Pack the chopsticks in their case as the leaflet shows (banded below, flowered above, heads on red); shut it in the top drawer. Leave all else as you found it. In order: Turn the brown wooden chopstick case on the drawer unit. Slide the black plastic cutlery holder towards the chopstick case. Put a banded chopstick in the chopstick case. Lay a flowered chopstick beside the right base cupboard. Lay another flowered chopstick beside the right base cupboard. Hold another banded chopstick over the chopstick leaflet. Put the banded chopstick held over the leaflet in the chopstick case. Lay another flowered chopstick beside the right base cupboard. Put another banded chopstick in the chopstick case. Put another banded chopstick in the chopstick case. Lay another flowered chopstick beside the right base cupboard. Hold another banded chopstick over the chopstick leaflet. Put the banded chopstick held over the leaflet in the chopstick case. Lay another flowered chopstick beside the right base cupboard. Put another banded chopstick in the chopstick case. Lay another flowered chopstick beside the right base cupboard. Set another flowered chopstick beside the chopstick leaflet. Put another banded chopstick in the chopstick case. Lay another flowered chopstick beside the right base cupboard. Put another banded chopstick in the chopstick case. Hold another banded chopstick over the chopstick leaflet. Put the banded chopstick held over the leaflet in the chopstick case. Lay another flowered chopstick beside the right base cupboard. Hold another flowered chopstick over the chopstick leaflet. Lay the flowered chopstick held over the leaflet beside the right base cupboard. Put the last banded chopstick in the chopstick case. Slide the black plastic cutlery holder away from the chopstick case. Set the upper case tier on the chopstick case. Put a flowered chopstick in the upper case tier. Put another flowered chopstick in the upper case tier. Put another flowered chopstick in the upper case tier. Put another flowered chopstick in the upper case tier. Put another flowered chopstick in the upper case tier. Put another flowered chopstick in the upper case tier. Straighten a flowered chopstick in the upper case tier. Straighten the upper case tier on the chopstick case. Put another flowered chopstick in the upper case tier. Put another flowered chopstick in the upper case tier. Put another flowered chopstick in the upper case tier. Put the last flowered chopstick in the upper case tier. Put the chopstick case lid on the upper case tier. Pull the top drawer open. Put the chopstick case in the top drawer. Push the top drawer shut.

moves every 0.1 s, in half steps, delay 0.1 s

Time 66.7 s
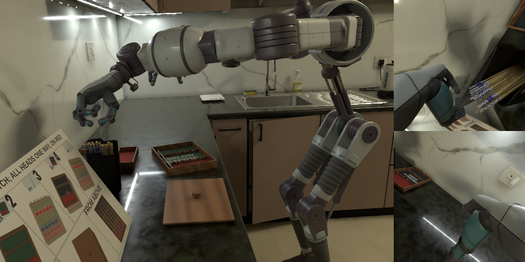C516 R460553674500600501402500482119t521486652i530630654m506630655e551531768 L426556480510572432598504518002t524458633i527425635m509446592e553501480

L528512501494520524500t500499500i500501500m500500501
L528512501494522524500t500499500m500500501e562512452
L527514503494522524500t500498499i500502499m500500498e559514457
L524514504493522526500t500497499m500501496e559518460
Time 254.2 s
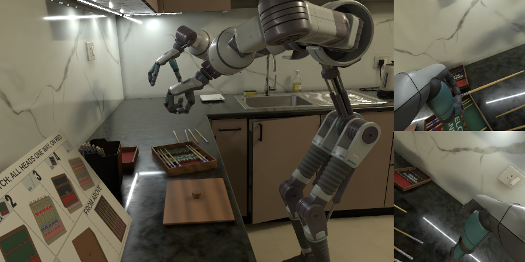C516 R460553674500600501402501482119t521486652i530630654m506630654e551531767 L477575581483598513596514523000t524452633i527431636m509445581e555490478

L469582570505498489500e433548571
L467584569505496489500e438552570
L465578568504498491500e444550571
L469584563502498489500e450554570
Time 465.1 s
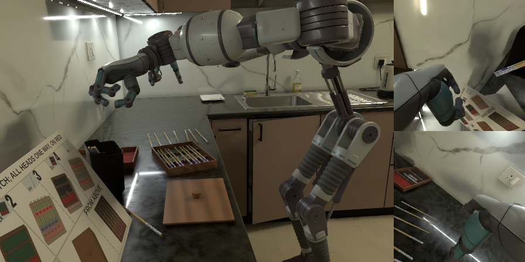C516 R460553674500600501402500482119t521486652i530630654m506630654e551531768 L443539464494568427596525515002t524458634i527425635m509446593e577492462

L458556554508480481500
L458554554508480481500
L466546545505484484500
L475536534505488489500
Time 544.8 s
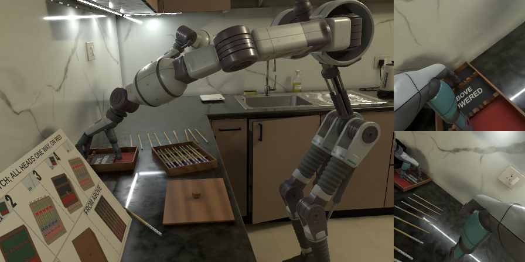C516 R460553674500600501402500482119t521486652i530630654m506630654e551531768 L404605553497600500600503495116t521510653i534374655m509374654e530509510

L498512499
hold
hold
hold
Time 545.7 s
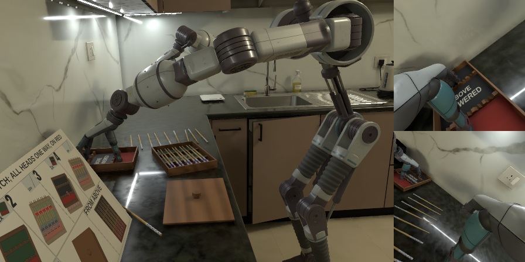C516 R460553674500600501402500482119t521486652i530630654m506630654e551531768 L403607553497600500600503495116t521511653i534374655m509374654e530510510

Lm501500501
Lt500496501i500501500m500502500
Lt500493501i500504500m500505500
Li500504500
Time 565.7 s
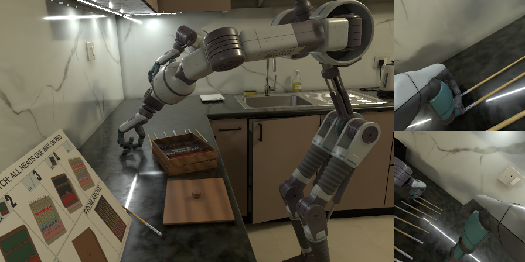C516 R460553674500600501402500482119t521486652i530630654m506630654e551531768 L424615597500600500598500521000t524453633i527432635m509446592e523510526

Lm500500496
hold
L503508499m500500496
hold
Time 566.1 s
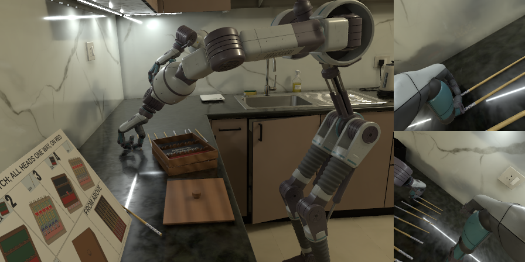C516 R460553674500600501402500482119t521486652i530630654m506630654e551531768 L424615597500600500598500521000t524452633i528432635m509446587e523510526

Lm500500496
hold
L502506501m500499497
L502500501
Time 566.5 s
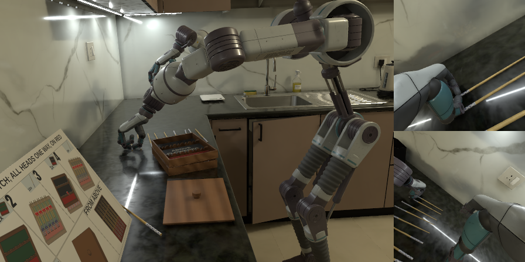C516 R460553674500600501402500482119t521486652i530630654m506630654e551531768 L424615597500600500598500521000t524452633i528432635m509446583e523510526

L503490499
L501478498504500500500
L501466498509500501500e507480478
L502456497515500503500e513478465
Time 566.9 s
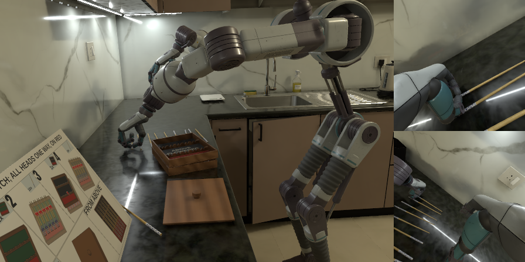C516 R460553674500600501402500482119t521486652i530630654m506630654e551531768 L425613597500600501598500521000t524452634i528432636m509445581e523509525

L503450495521500504500e519478453
L514450485521498501500
L532458476517498499500
L552464464512494493500
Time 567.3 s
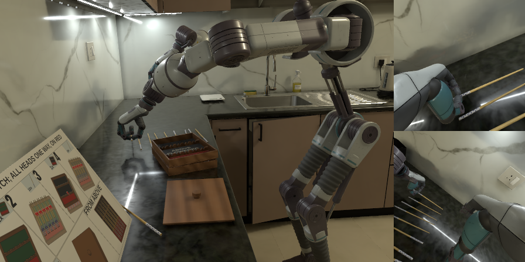C516 R460553674500600501402500482119t521486652i530630654m506630654e551531768 L426603596498599513598499522000t525452633i528432636m509445581e526504516

L568470454509494489500e540472431
L579476448506492487500e543470430
L585480443504492486500e547472431
L587486442504492483500e547476435
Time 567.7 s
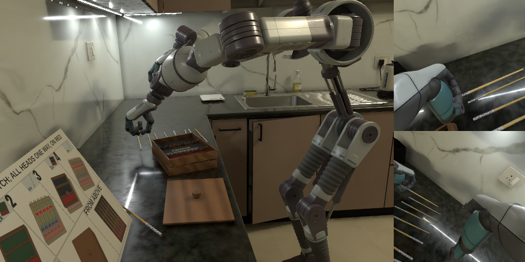C516 R460552674500600501402500482119t521486652i530630654m506630654e551531768 L439596587502598520596493526000t525452633i528432636m509445581e535499501

L583482442504494483500
L587490442502494482500
L587488442504494483500e560480437
L587490442504494483500e560480441
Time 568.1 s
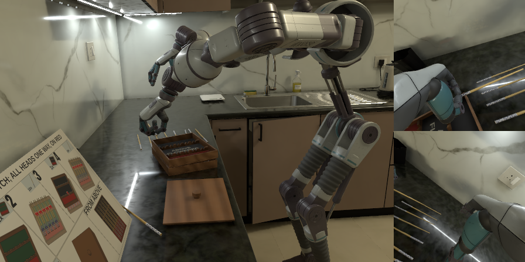C516 R460553674500600501402500482119t521486652i530630654m506630654e551531768 L457593575510597523594483531000t525452633i528432636m509445581e546495487

L587490440504494483500e564484441
L589496441504496483500e570492440
L586494441503496485500e573492442
L589498441503496485500e573494447
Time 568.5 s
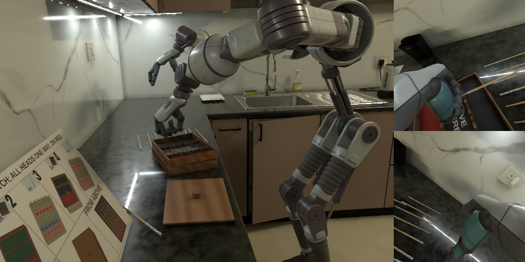C516 R460553674500600501402500482119t521486652i530630654m506630654e551531768 L475591564519595526590473534000t525452633i528432636m509445581e560492474

L589500441504496483500e577496447
L589502441505496484500e579500451
L585502443504496486500
L580504447504496486500
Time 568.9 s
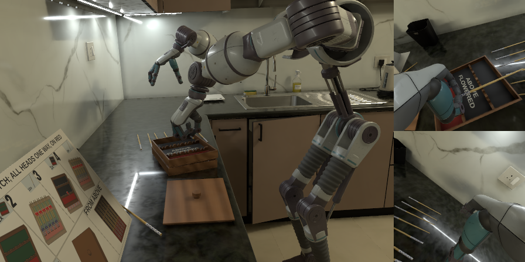C516 R460553674500600501402500482119t521486652i530630654m506630654e551531768 L494590552526592530586464536000t525452633i528432636m509445581e576491463

L564504456503498488500
L538512475
L513518492
L500516500
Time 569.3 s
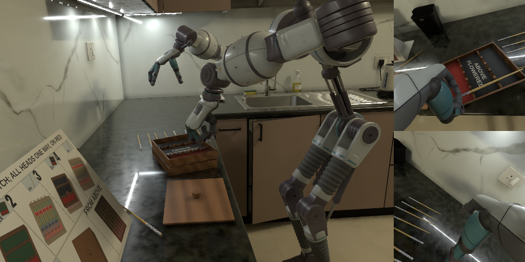C516 R460552674500600501402500482119t521486652i530630654m506630654e551531768 L507591543531589533583457537000t525452633i528432636m509445581e589493457

L497512501
hold
L501502498
hold
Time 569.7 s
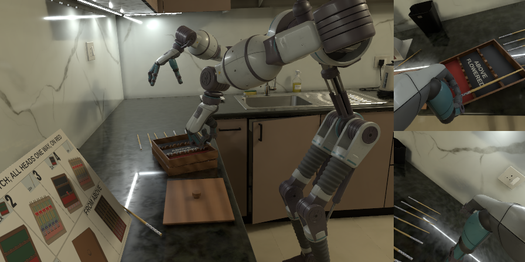C516 R460553674500600501402501482119t521486652i530630654m506630654e551531768 L507594543532589532582457536000t525452633i528432636m509445581e588494457

hold
hold
L502520504497502501500e485500509
L503536507494504498500
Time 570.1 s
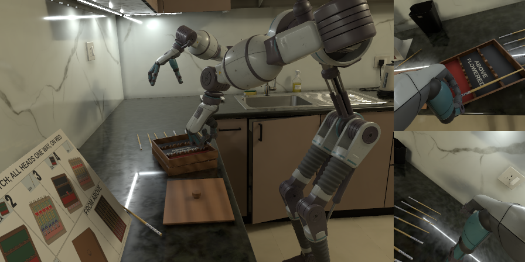C516 R460553674500600501402500482119t521486652i530630654m506630654e551531768 L507594543532589532582457536000t525452633i528432636m509445581e588494457

L501534506
L501522503
L500514500
L500510500t500498499i500504497
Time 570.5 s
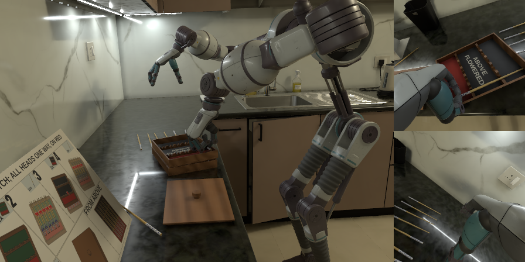C516 R460553674500600501402501482119t521486652i530630654m506630654e551531768 L507600544534589529583457536000t525452633i528432636m509445581e585495458

L501506498
hold
L500504500
hold
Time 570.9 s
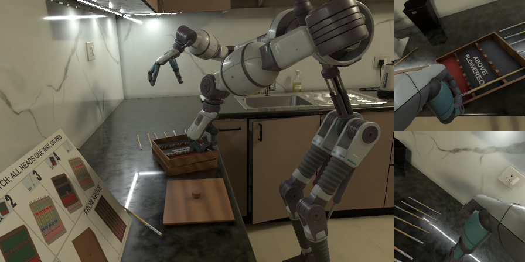C516 R460553674500600501402500482119t521486652i530630654m506630654e551531768 L507601544534590529583457536000t525452633i527432635m509445581e584496458

Lt500499499i501503498
Lt500499500i500501500
Lt500501500i500499500
hold
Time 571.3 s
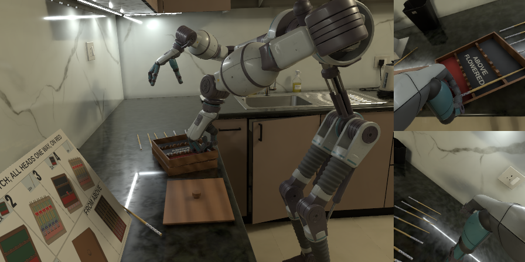C516 R460553674500600501402500482119t521486652i530630654m506630654e551531768 L507601544534590529583457536000t524452633i528432635m509445581e584496459

Lt500501500i500499500
Lt500502501i500498500
Lt500505501i499496500
Lt500508501i499494500m500501503
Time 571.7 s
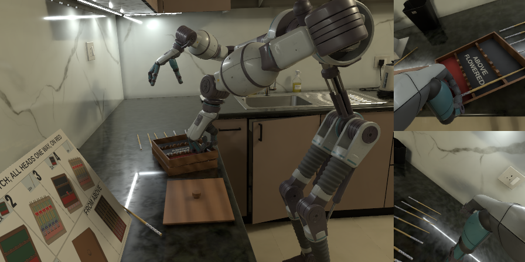C516 R460553674500600501402500482119t521486652i530630654m506630654e551531768 L507601544534590529583457536000t525452633i527431635m509445581e584496459

Lt499509501m500501507
Lt500508501m500500508
L502498501t499506501m500500507
L501484498m500500503
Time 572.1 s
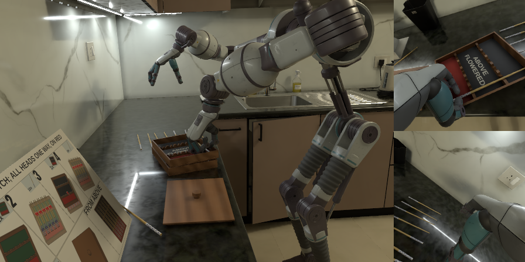C516 R460553674500600501402500482119t521486652i530630654m506630654e551531768 L507602544534590529583457536003t524459632i527425635m509446587e584496459

L498468499m500500503
L496450502499500502500t500500501e509476497
L490442512498502503500t500496500m500500502e494468506
L463448535494504506500e460470522
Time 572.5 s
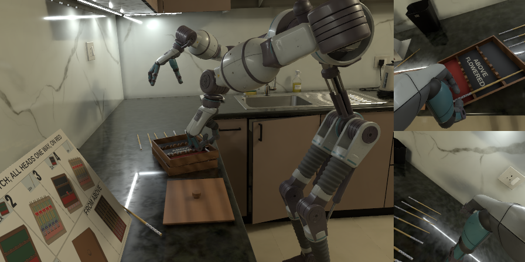C516 R460553674500600501402500482119t521486652i530630654m506630654e551531768 L507596544533590529583458536007t524463633i526425636m509446591e586494458

L434462557488506507500m500500501e420476543
L413470572486508510500e396472561
L412482574485508512500
L412486574487508513500
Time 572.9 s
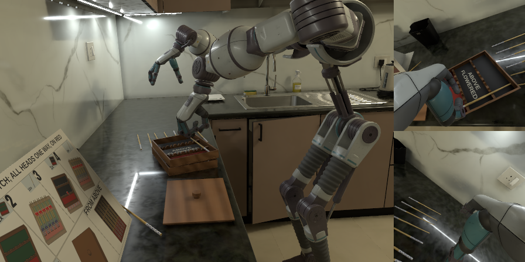C516 R460553674500600501402500482119t521486652i530630654m506630654e551531768 L495587553529593522586464536003t524459633i526425636m509446593e572488466

L414490570489508514500
L417502570490508515500e415496576
L416508572490508515500e417500580
L414514573490508515500e424504580
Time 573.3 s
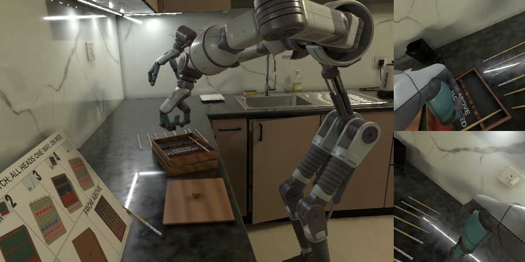C516 R460553674500600501402501482119t521486652i530630654m506630654e551531768 L477585568522597512591475533003t524459633i526425636m509446593e553486481

L417526570491508513500e430520579
L415526569494508517500e438520577
L422540566495508516500e441532576
L423544564495508516500e446538577
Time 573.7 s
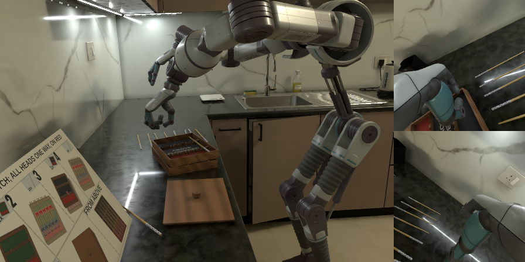C516 R460553674500600501402501482119t521486652i530630654m506630654e551530768 L459589582514599505595486529003t524459633i526425636m509446593e538488498

L424546563495508516500e452542574
L435544553496506514500e463538564
L448538540498504511500e473532552
L463528528499504509500e482526536
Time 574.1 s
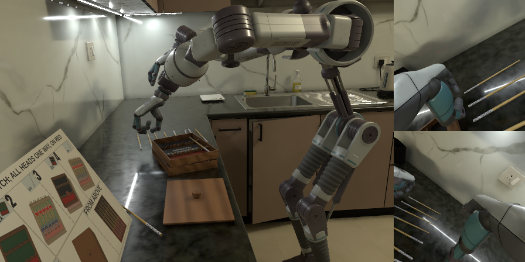C516 R460553674500600501402501482119t521486652i530630654m506630654e551531768 L444598595505600501597495524003t524459633i526425636m509446593e528496513

L476522518500504507500e488522523
L486516510e494514513
L490506505
L496504502501500503500
